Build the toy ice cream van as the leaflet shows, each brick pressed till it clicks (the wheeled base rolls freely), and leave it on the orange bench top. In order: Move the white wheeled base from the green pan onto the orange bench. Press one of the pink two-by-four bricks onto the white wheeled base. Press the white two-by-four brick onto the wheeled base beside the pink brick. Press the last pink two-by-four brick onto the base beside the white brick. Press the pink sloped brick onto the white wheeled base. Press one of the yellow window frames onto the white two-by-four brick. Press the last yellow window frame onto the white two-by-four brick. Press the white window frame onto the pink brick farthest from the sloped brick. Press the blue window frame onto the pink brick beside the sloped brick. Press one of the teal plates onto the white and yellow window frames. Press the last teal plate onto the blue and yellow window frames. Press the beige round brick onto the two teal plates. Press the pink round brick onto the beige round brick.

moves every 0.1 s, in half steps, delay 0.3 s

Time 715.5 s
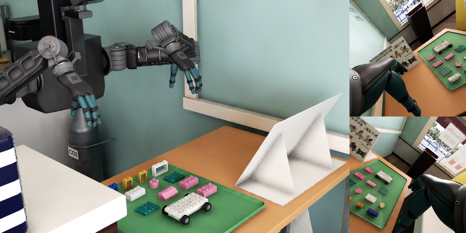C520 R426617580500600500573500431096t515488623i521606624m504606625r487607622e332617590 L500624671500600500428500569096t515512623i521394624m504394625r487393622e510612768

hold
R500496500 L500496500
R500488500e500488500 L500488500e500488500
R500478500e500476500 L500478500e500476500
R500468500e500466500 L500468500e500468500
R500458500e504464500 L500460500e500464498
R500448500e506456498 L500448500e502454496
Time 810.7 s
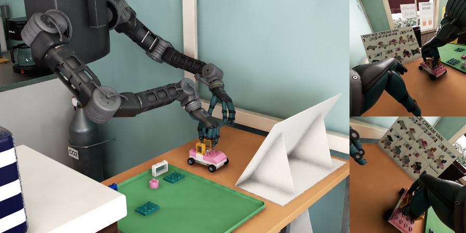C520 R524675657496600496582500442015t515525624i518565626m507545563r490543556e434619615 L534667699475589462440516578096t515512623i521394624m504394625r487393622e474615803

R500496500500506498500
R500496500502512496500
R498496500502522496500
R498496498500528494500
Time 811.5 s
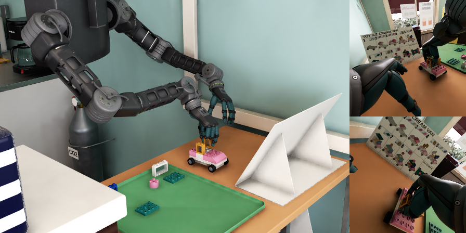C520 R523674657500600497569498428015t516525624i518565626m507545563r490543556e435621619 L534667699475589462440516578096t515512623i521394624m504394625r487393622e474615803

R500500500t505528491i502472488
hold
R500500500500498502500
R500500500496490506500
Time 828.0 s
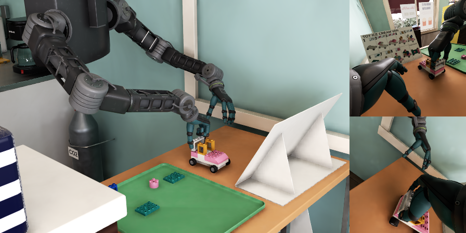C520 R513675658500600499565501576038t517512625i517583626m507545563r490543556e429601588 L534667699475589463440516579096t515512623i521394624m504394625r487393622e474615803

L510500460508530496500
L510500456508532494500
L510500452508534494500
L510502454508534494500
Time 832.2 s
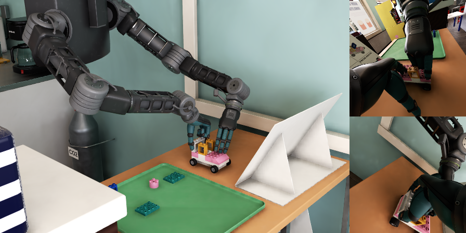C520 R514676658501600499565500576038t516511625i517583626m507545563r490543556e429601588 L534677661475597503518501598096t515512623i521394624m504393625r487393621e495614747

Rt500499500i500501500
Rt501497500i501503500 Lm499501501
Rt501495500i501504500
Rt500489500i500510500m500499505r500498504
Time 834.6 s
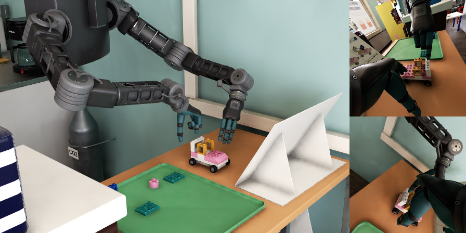C520 R501663647501600498565501576052t515501625i515592625m507543574r490541566e417593575 L539669669475597504517501599096t515512623i521394624m504394626r488394622e498611753

R423518435 L494500546492466506500
R425518435498500502500 L492500546492466506500
R425518433498500504500 L490500546492466506500
R425520433 L492498546492466506500
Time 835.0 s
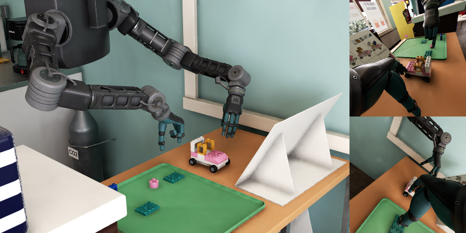C520 R484666633499600498565502576052t515501625i515592625m507543574r490541566e399590568 L539668677472596493496506600096t515512623i521394624m504394626r488394622e494615769

R425520433 L492500544492468506500
R425518435498502502500 L490500544492468506500
R425518433 L490500546492466506500
R425518433 L490500546492466506500
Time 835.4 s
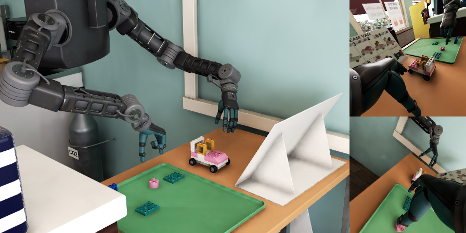C520 R468670618498600497565504576052t515501625i515592625m507543574r490541566e382584564 L537668687471594480471511595096t515512623i521394624m504394626r488394622e486617784

R423518435500500502500 L490500542492470506500
R425518435498500504500 L493500536492474506500
R433518437 L495500522494480504500
R440516445 L498500510498488502500
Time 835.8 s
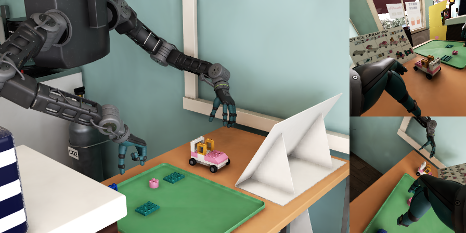C520 R452673604497600496566505575052t515501625i515592625m507543574r490541566e367576564 L535667696474591468449515585096t515512623i521394624m504394626r488394622e477616798

R458510460 L500498504500494502500
R475506477 L500500504
R488504490500502502500 L500500506
R494502496
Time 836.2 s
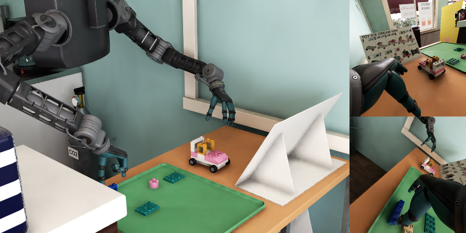C520 R439676592496600495566506575052t515501625i515592626m507543574r490541566e359570565 L534667698475589463440516578096t515512623i521394624m504394626r488394622e474615803

hold
hold
hold
R498508500
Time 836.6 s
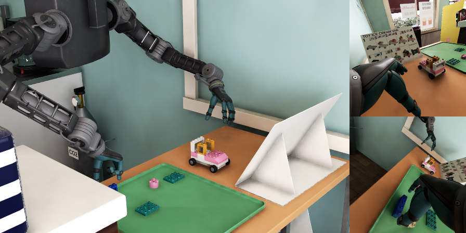C520 R437677591495600495567507574052t515501625i515592626m507543574r490541566e358570566 L534667699475589463440516578096t515512623i521394624m504394626r488394622e474615803

R494518500
R494534500
R496542500498500498500
R498538500
R498526500
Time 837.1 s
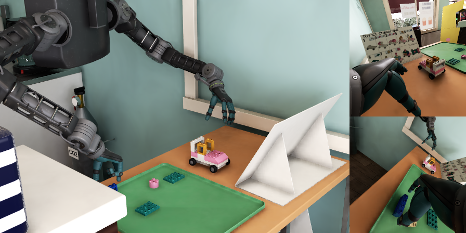C520 R437679591495600495567507574052t515501625i515592626m507543574r490541566e359571565 L534667699475589463440516578096t515512623i521394624m504394626r488394622e474615803

R500512498
hold
R500500500
hold
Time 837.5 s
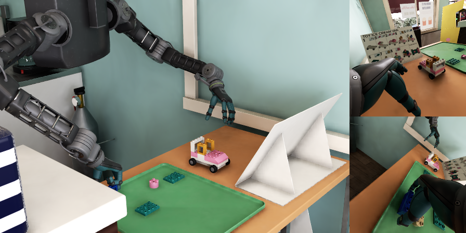C520 R436687591496600494567507574052t515501625i515592626m507543574r490541566e361574565 L534667699475589463440516578096t515512623i521394624m504394626r488394622e474615803

Rt500504500i500496500
hold
Rt500504500i500496500
Rt500504500i500496500
Rt500504500i500496500
Rt500504500i500496500
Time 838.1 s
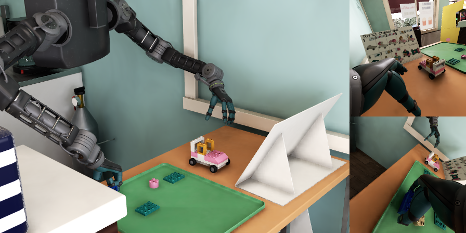C520 R436687591496600494567507574046t515505624i515588625m507543574r490541566e361574565 L534667699475589463440516578096t515512623i521394624m504394626r488394622e474615803

Rt500504500i500495500
Rt500500499i500499500
Rt501513499i501487499m500500499r500500498
Rt501526497i502474496m500500497r500500497
Rt502535494i503466493r500500497
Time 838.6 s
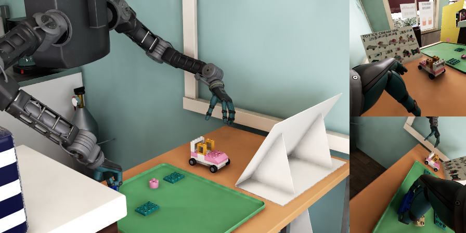C520 R436687590496600494567507574041t515508624i515584625m507543574r490541566e361574565 L534667699475589463440516578096t515512623i521394624m504394626r488394622e474615803

Rm500500497r500500497
R500498500t503536492i505464491m500500497r500500497
R500488500t503537492m500500497r500500497
R500474500m500500497r500500497
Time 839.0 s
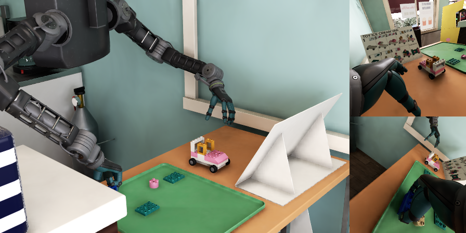C520 R436687590496600494567507574038t515510624i514582625m507543571r490541563e361574565 L534667699475589463440516578096t515512623i521394624m504394626r488394622e474615803

R504448502
R512430506t503536492i502464491m500500497r500501497
R537436522
R564452539t504536492m500500497
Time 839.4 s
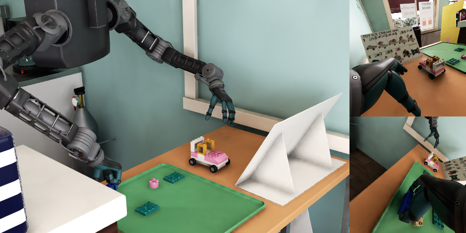C520 R436683591496600494567507574038t515510624i517582626m507544567r490541559e359571565 L534667699475589463440516578096t515512623i521394624m504394626r488394622e474615803

R584470549m500501498r500501499e553530488
R590482552502498502500
R592484550
R588486554500500500500
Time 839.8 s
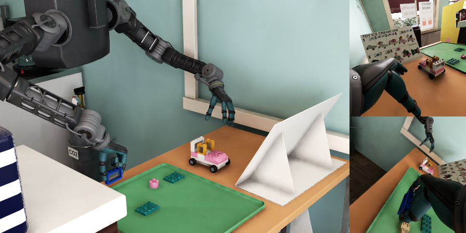C520 R446670596496600494567507574038t515510624i516582625m507544564r490542557e363572564 L534667699475589463440516578096t515512623i521394624m504394626r488394622e474615803

R588486554
R590486554
R590486552e588528508
R590486552500498500500
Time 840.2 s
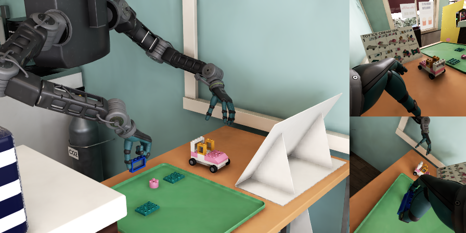C520 R465667608495600495566507575038t515510624i516582625m507544563r490542556e379581563 L534667699475589463440516578096t515512623i521394624m504394626r488394622e474615803

R590486552
R590486552
R588486552
R588486552t505536492m500501499r500501500
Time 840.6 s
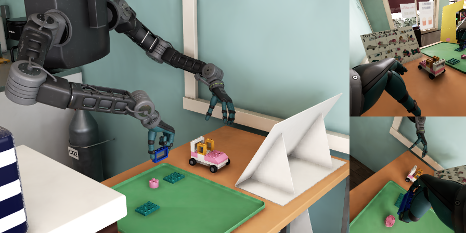C520 R485664619495600495566508575038t515510624i516582625m507544563r490542556e399587567 L534667699475589463440516578096t515512623i521394624m504394626r488394622e474615803

R590488554e590508542
R590490554
R590494552500498498500
R586498550
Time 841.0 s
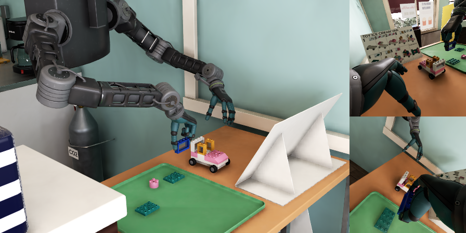C520 R504662631495600495565508575038t516510625i516582625m507545563r490543556e418590574 L534667699475589463440516578096t515512623i521394624m504394626r488394622e474615803

R572510541
R553522530
R529538517
R512546508
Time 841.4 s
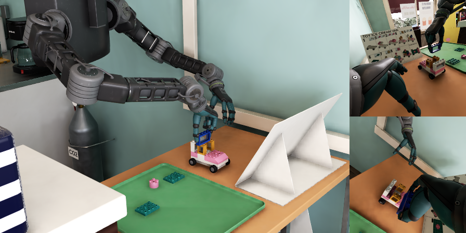C520 R522661642495600495565507576039t517510625i516582625m507545562r490543556e434593587 L534667699475590463440516578096t515512623i521394624m504394626r488394622e474615803

R502542502
R500530500
R500520498500500500500
R500510498
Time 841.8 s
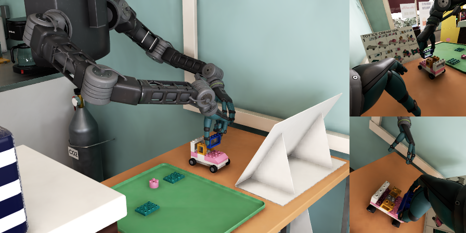C520 R528669645495600495565507576039t517510625i516582625m507545562r490543556e437597593 L534667699475589463440516578096t515512623i521394624m504394626r488394622e474615803

hold
R500502500t501536492
hold
hold
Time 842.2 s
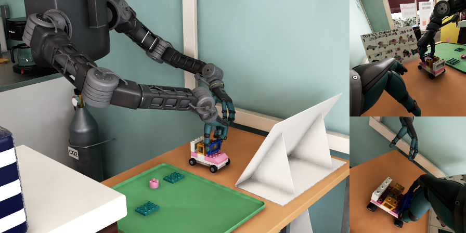C520 R528672645495600495565507576039t517510625i516582625m507545562r490543556e437598594 L534667699475589463440516578096t515512623i521394624m504394626r488394622e474615803

hold
R502502502498500498500e502494498
R504504502498498494500e502494498
R502506500
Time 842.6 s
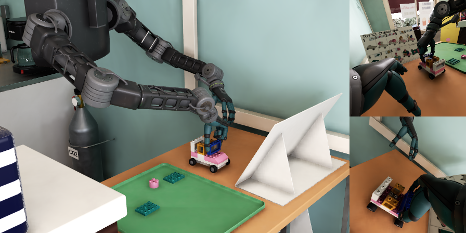C520 R528673645495600495565507576039t516510624i516582625m507545562r490543556e437598594 L534667699475589463440516578096t515512623i521394624m504394626r488394622e474615803

R500506500
R500508500
R500506500
hold
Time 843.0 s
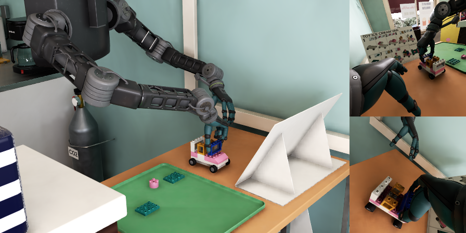C520 R529674645498600494564506576039t516510624i516582625m507545562r490543556e438598594 L534667699475589463440516578096t515512623i521394624m504394626r488394622e474615803

hold
hold
hold
R500500500
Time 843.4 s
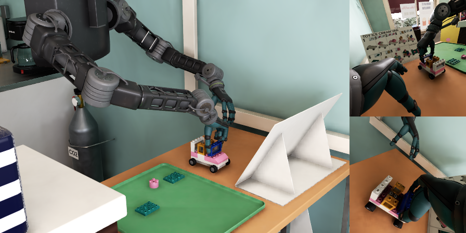C520 R529674645498600494564506576039t516510624i516582625m507545562r490543556e438598594 L534667699475589463440516578096t515512623i521394624m504394626r488394622e474615803

R500496500
R500496502498502496500
R498498502496504494500
hold
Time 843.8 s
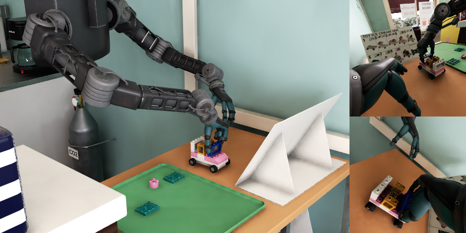C520 R529674645498600494564506576039t516510624i516582625m507545562r490543556e438598594 L534667699475589463440516578096t515512623i521394624m504394626r488394622e474615803

hold
R500502502
R500506502
hold
